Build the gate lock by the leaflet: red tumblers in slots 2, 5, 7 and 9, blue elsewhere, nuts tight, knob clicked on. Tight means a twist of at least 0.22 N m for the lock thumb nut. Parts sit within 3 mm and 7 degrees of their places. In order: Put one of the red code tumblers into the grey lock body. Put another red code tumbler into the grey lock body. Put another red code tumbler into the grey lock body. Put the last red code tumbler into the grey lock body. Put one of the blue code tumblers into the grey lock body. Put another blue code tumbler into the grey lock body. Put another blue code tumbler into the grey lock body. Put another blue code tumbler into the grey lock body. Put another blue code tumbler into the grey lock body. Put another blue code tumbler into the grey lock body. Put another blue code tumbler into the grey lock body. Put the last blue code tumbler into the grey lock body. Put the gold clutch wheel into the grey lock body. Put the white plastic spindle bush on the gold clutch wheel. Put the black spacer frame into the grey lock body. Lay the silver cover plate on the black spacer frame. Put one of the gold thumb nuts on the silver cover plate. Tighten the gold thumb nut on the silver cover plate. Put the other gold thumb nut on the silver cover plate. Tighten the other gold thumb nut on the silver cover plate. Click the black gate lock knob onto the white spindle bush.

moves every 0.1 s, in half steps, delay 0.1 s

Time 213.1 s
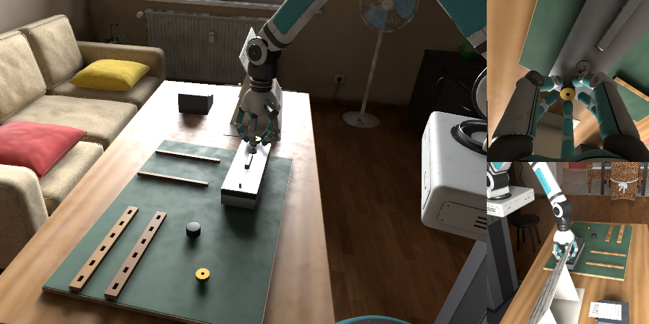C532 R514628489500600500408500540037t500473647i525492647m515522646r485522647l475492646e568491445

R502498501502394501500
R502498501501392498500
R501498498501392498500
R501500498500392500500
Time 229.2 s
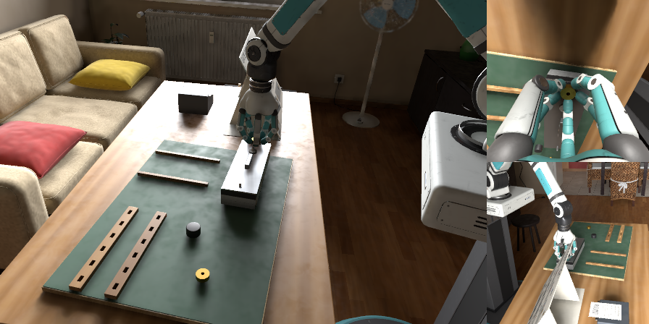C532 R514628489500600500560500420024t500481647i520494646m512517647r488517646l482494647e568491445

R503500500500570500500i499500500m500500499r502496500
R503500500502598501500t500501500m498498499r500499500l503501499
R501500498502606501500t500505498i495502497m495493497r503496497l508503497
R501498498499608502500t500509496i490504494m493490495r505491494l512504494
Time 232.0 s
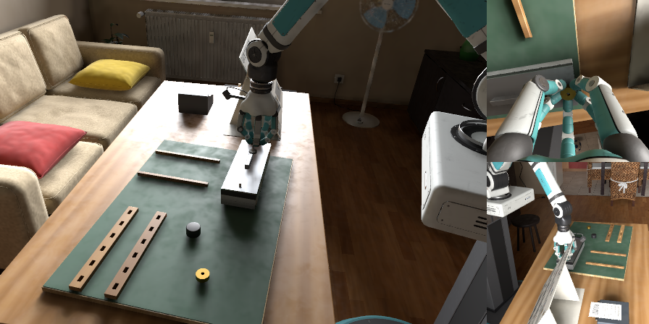C532 R514629489500600500600500507021t500481646i518494647m510515646r489515646l483494647e568492445

R501498498500594500500t500505497i493504496m496493496r505493496l509500496
R503498500500554500500t500501499i498501499m499498499r501498499l502500499
R503498500500518500500t500499500i501500500m500501500r500501500l499500500
Rm500501500r499501500
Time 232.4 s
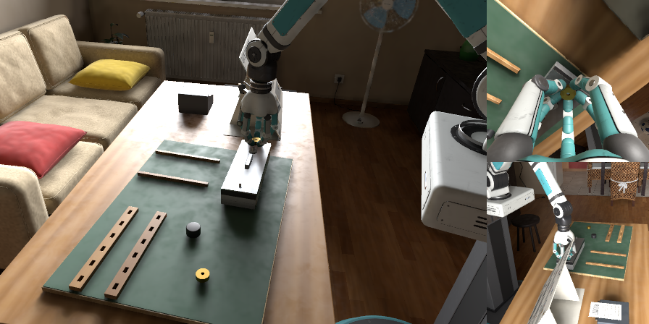C532 R514629489500600500589500454022t500480646i519493647m511515646r489516646l482494647e568492445

Ri501501500m500501500l500499500
Rt500499500m500501500r499501500l499499500
Rt500496500i504500500m502503500r498503500l497498500
Rt500493500i506498499m504505500r496505500l492497499
Rt500495500r497504500l494498499
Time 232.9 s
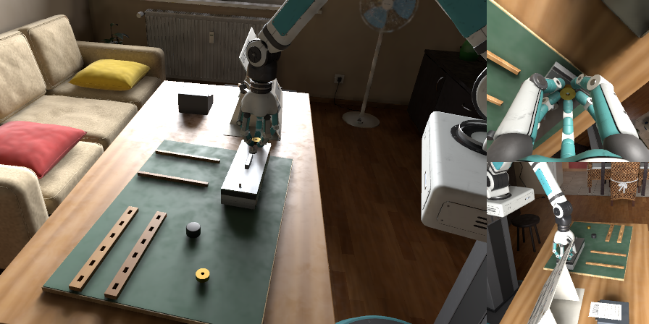C532 R514629489500600500589500454030t500476647i522493647m513518646r486519646l479492647e568492445

R500498500i503499500l496499500
hold
hold
hold
R503498500500456500500
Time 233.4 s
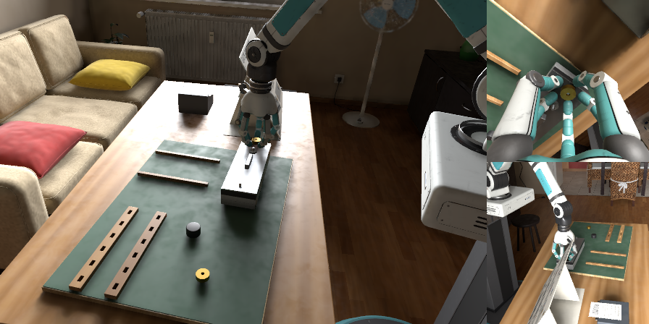C532 R514629489500600500589500454036t500473647i526492647m515521647r485521646l475491647e568492445

R503496500500412500500
R503496500500396500500
R501498498500394500500
R501498498500392500500
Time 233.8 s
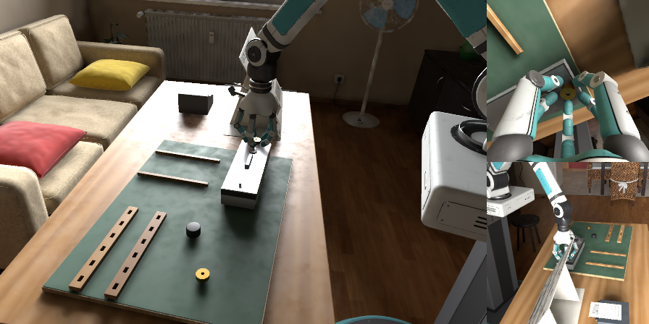C532 R514629489500600500599500513037t500473647i526492647m515521647r485521646l475491647e568491445

R503498500500392500500
R503498500499394502500
R502500501499394502500
R502498501500394500500
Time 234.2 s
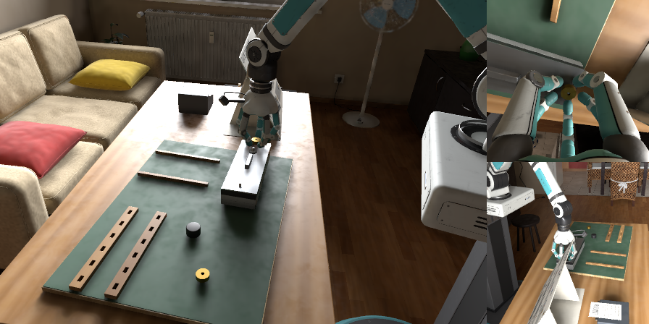C532 R514629489500600500552500585037t500473647i526492647m515521647r484521646l475491647e568491445

R503498500500394500500
R501498498500392500500
R501498498500392500500
R502498501500394500500
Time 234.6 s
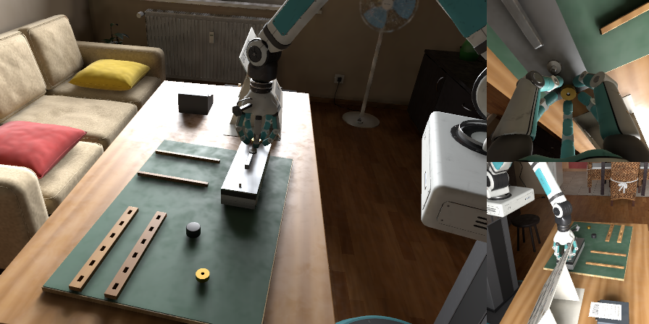C532 R514629489500600500485500599037t500473647i526492647m515521647r485521646l475491647e568491445

R502498501500394500500
R503500500500394500500
R501498498500394500500
R501498498500392500500
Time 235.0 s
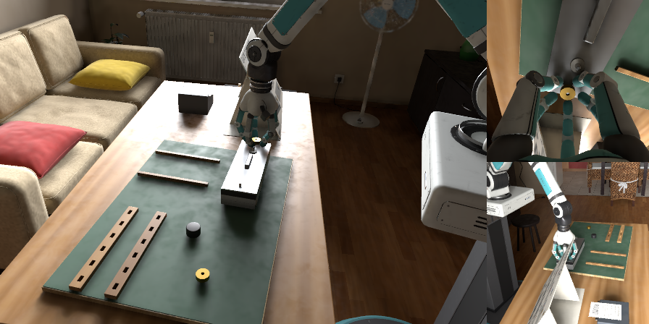C532 R514629489500600500419500559037t500473647i526492647m515521647r485521646l475491647e568492445

R503498500502392501500
R503498500502394501500
R502498501500394500500
R500498500501394498500
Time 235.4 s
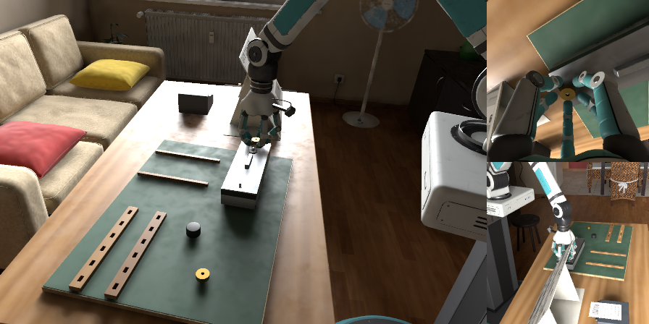C532 R514629489499600500401499484037t500473647i526492647m515521647r485521646l475491647e568491445

R501500498501394498500
R501498498500392500500
R503498500500392500500
R503498500500394500500t500501500i499500500m499499500r500499500l501501500
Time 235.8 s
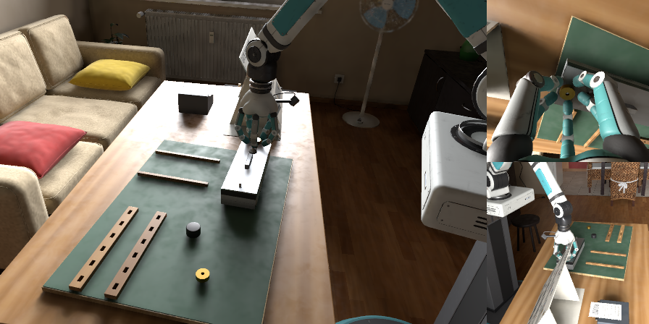C532 R514629489500600500442500418037t500473647i526492647m515521647r484521646l475491647e568491445

R503498500500394500500t500505500i496501500m497496500r502497500l505502500
R503498500500394500500i495502500r503496500
R503498500500394500500t500505500i495502500m497496500r503496500l505502500
R501498498500394500500t500505500i495502500m497496500r503496500l505502500
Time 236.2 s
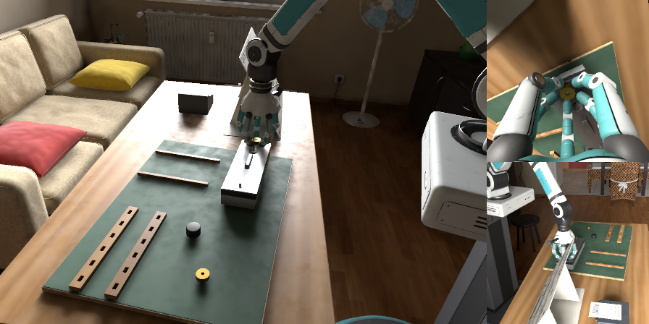C532 R514629489500600500517500401029t500478647i522493647m513518647r486519647l478493647e568491445

R500498500500420500500t500505500i495502500m497496500r503496500l505502500
R503500500500462500500t500500499i495502500m497496500r503496500l506502500
R503500500t500499499i499500499m500499499l501500499
Rt500508496i490502494m495490494r506492495l510504494
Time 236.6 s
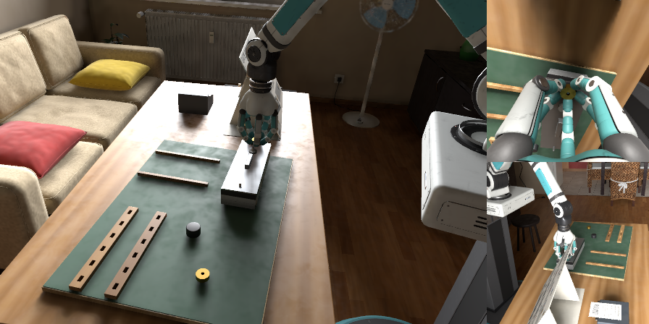C532 R514629489500600500560500420023t500479647i519495648m510516648r489515647l482494648e568491445

R503500500500528500500t500516493i482505489m490483489r511486489l518507488
R503500500500570500500t500519490i476508484m486479484r514481484l524509484
R503498500500600500500l523508485
R503498500500608500500m486480485r512481486
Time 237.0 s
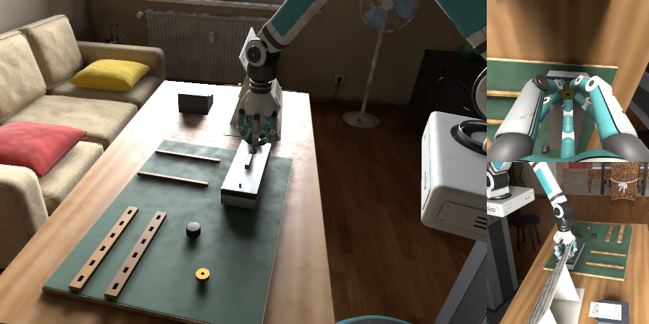C532 R514629489500600500530500405019t500481646i518495646m510515646r491514646l484494646e568492445

R503498500500608500500i477508485
R503498500500608500500
R503498500500608500500
R504498498500608500500
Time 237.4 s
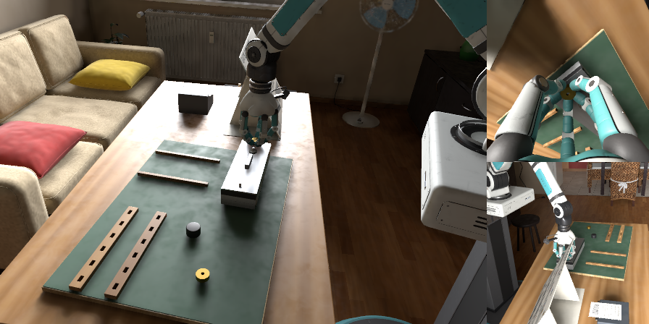C532 R514629489500600500452500412019t500482646i518495646m509515646r490514646l484494646e568492445

R504498498502606501500
R504498498500606500500
R502498497499608502500
R502498497499608502500i477507486m488479485
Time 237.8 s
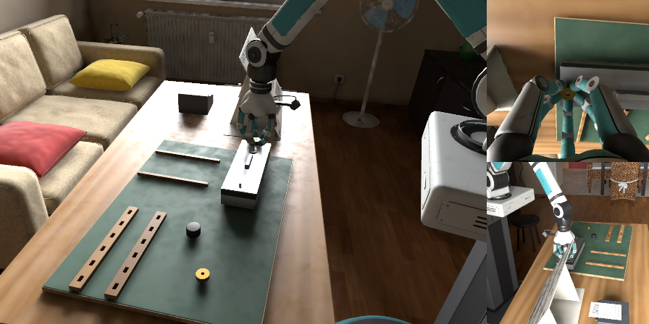C532 R514629489500600500404500472019t500482646i517495646m509516646r490514646l484494646e568492445

R502498497500608500500
R501498498500608500500
R501498498500608500500
R501498498499608502500
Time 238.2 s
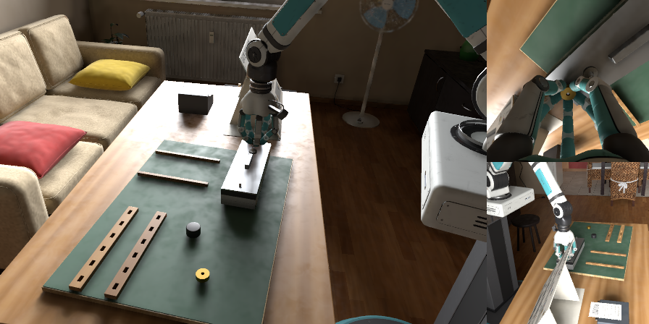C532 R514629489500600500413500549019t500482646i517495646m509516646r490514646l484494646e568492445

R501498498499608502500
R501498498500608500500t500518490m489478485r512481486l521509486
R501498498500606500500
R501498498500606500500
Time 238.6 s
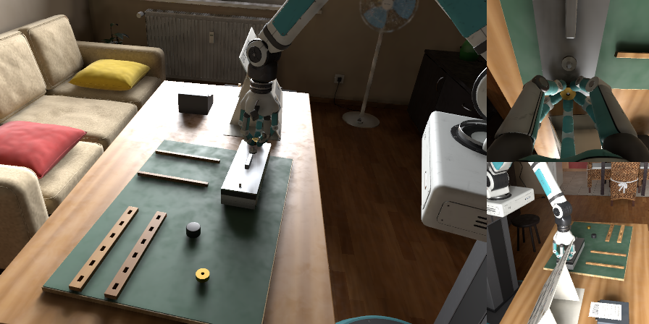C532 R514629489500600500475500597019t500482646i517495646m509515646r490514646l484494646e568492445

R501498498500608500500
R501498498502580501500
R501498498502538501500
hold
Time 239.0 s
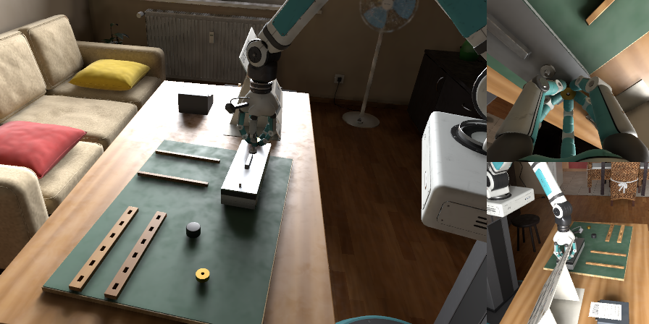C532 R514629489500600500538500593019t500482646i517494646m510515646r491515646l484495646e568491445

hold
R500498500500506500500i477509485m487479485r509479486l521507486
R500498500500544500500
R500498500500580500500
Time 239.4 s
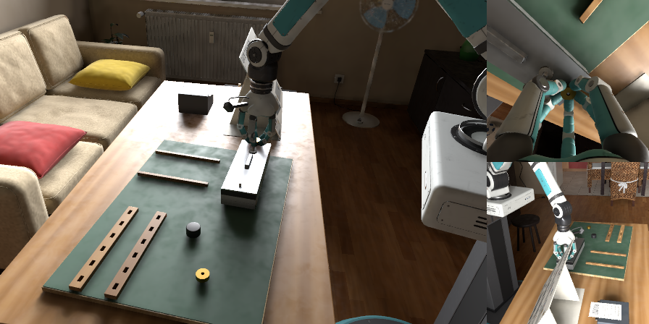C532 R514629489500600500544500590020t500482646i517494646m510515646r491515646l484496646e568492445

R500498500500564500500t500518489i478510485m487480485l522506487
R501498498500526500500
Ri479512485m485481485r508478487l522503487
hold
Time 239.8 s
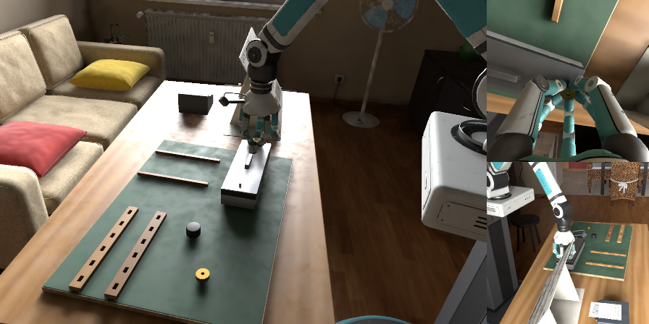C532 R514629489500600500573500568020t500482646i517493646m511514646r492516646l483497646e568492445

R501498498500506500500
R501498498500540500500i479513485r507477485l523502486
R503498500500578500500
R503498500500568500500
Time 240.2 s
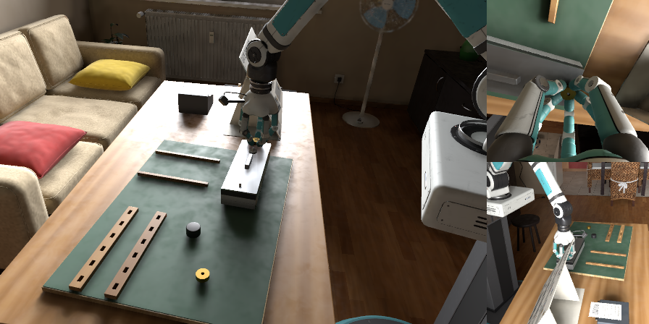C532 R514629489500600500585500553020t500482646i517494646m511514646r492516646l483497646e568492445

R503498500500532500500t500519489i480514485m483482485r505477486l523501486
hold
R501498498i481517485m482483485r504476486l524499486
R501498498500504500500
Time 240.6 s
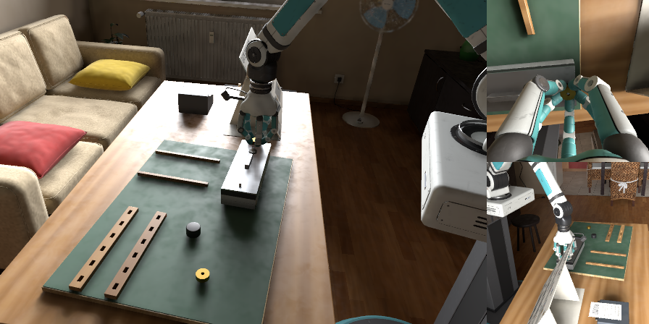C532 R514629489500600500594500533019t500482646i516493646m511514646r492516646l483497646e568492445

R501498498500536500500i481518485m482483485r503475486l524498486
R501498498500576500500
R503498500502570501500t501518489i481518485m481484485l524497486
R503498500502536501500
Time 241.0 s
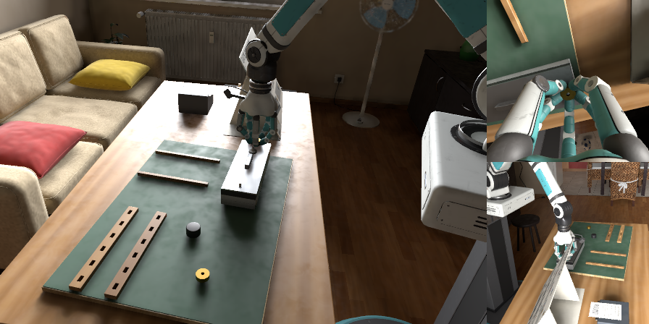C532 R514629489500600500600500500019t500482646i516493646m511514646r492516646l483497646e568492445

Rt501518489i482519485r502474486l525496486
hold
R501498498500504500500t501519488i481521484m480484484r502472484l526496485
R501498498499534502500t501522486i477522480m477480480r506468480l531498481
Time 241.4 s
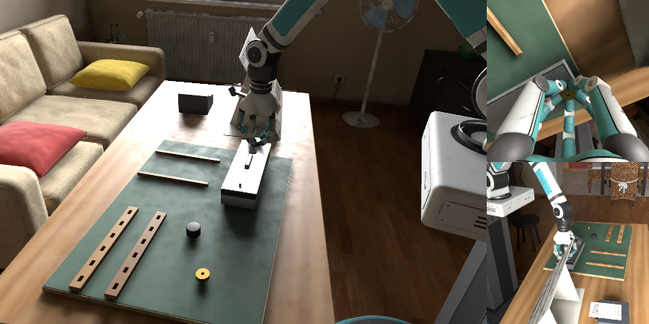C532 R514629489500600501600500493019t500482646i516493646m511514646r492516646l483496646e568492445

R501498498499576502500t501523485i476522479m477480479r506468479l531498480
R501498498500576500500t501523485m477480479r505468480
R501498498500540500500t501523485
Rt501523485i477523479
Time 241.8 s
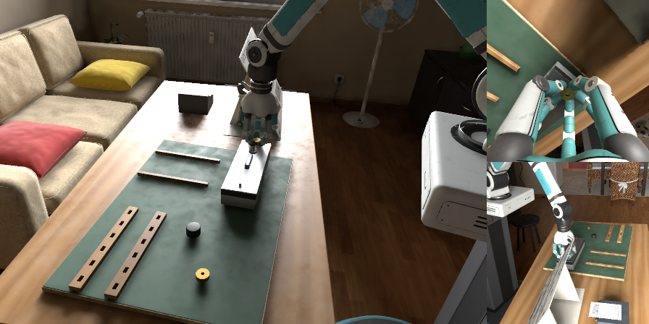C532 R514629489500600500589500455019t500483646i516493646m511514646r492516646l483496646e568492445

hold
Rt501521486i477522479m478480480l530500480
R501496498500498500500t500511494i487510491m489490492r505484491l515501492
R501494498500486500500t500499500i499500500m499500500r501500500l501500500
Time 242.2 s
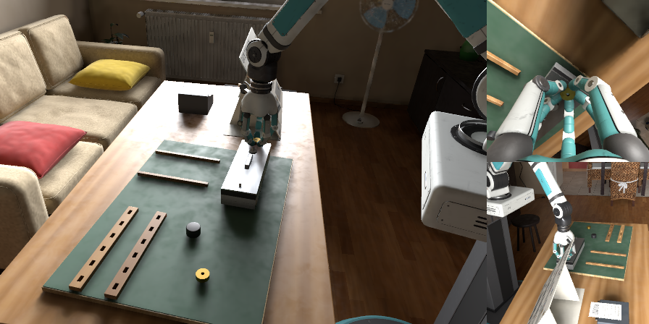C532 R514629489500600500589500455019t500483646i516493646m511514646r491516646l483496647e568492445

R501494498500486500500i501500500m500501500r500501500l500499500
R501496498502494501500r499500500l500499500
Rt500500499i501501499m500500499l500499499
R501496498500500500500t500499499i501501499m500501499r498500499l499499499
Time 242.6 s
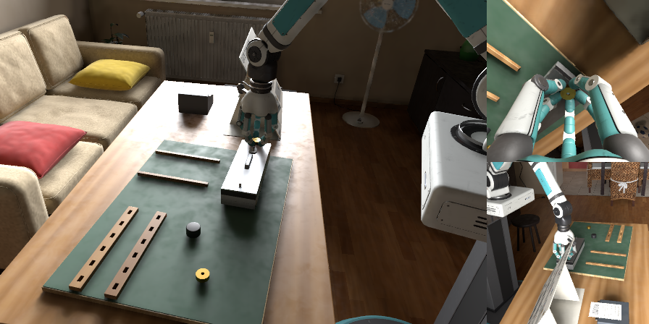C532 R514629489500600500592500461024t500480646i518492646m512516647r491519647l481495647e568491445

Rt500495499i505500499m503504499r495503499l495498499
R503498500t500490501i510498500m505508500r492507500l491496500
Rt500491501m505508500l491496500
Ri506499501r496504501
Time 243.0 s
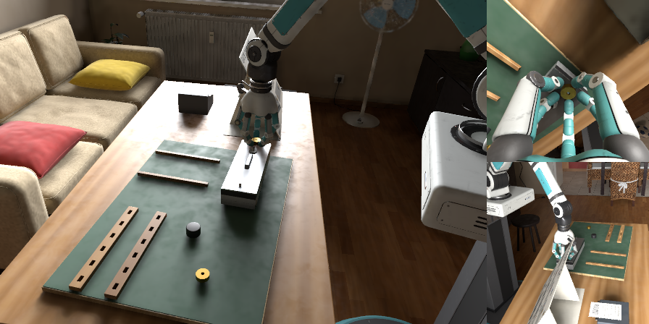C532 R514629489500600500592500462040t500472646i526491646m516522646r484523646l474492646e568491445

Rt500499500i501500500m501502500r499500500l498499500
R501488496500498500500
R501470493500494500500r500499500
R495468468500470500500
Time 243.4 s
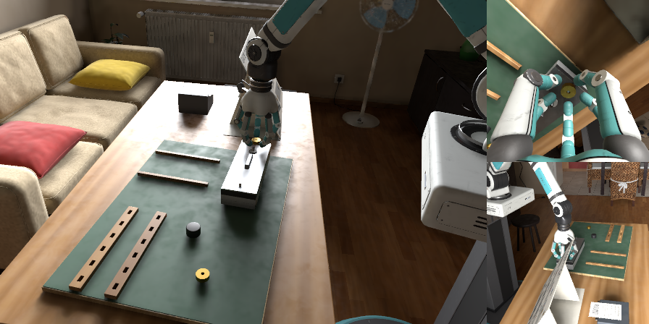C532 R514626488500600500593500463043t500470646i528491646m517524646r483524647l472491646e569490444

R485482432500436500500
R478496406500414500500
R475498399500406500500
R477498400500404500500
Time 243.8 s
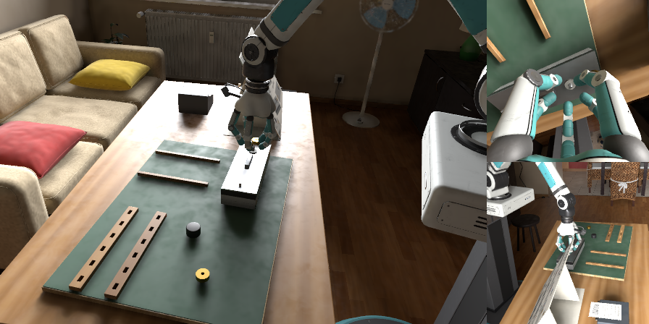C532 R509624471500600500598500519042t500471646i528491646m517524646r483524647l472491646e568486435

R477498400500404500500
R480500400498404499500
R479498401497404500500
R477498400499404502500
